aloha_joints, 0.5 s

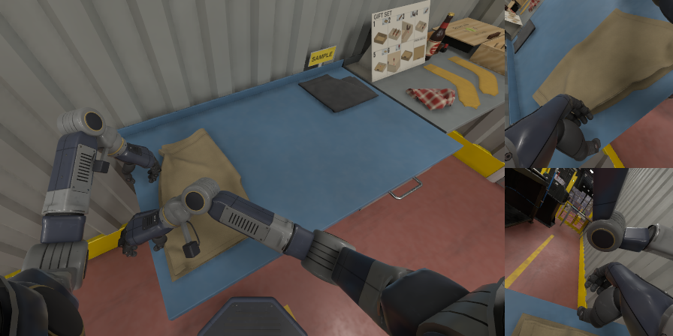R joints -22 36 -45 76 64 -59 -46, 278 275 880, -11 31 -94, -26 91 33, 37, tips 15 21 125, 21 73 125, 4 72 125, -12 73 121, -28 75 109. L joints 49 47 -43 75 49 -102 -67, 493 349 882, -11 31 -94, -38 86 33, 36, tips 15 -21 124, 21 -72 125, 4 -72 125, -12 -73 121, -28 -75 109. Torso joints 594. Base. Head 0 53. Camera 108 2 1448, 61 0 -80, 0 -100 0
[0.855, 0.816, -0.752, 1.312, 0.847, -1.778, -1.164, 0.38, 0.015, -0.021, 0.124, 0.021, -0.072, 0.125, 0.004, -0.072, 0.125, -0.012, -0.073, 0.121, -0.028, -0.075, 0.109, -0.389, 0.624, -0.794, 1.318, 1.115, -1.026, -0.807, 0.38, 0.015, 0.021, 0.125, 0.021, 0.073, 0.125, 0.004, 0.072, 0.125, -0.012, 0.073, 0.121, -0.028, 0.075, 0.109, 0.594, 0.000, 0.000, 0.000, 0.001, 0.918]

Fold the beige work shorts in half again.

[0.855, 0.829, -0.745, 1.319, 0.855, -1.798, -1.157, 0.38, 0.015, -0.020, 0.125, 0.021, -0.072, 0.125, 0.004, -0.072, 0.125, -0.012, -0.073, 0.121, -0.028, -0.075, 0.110, -0.391, 0.635, -0.791, 1.332, 1.110, -1.040, -0.785, 0.38, 0.015, 0.021, 0.125, 0.021, 0.073, 0.125, 0.004, 0.072, 0.125, -0.012, 0.073, 0.121, -0.028, 0.075, 0.109, 0.594, 0.000, 0.000, 0.000, 0.002, 0.917]
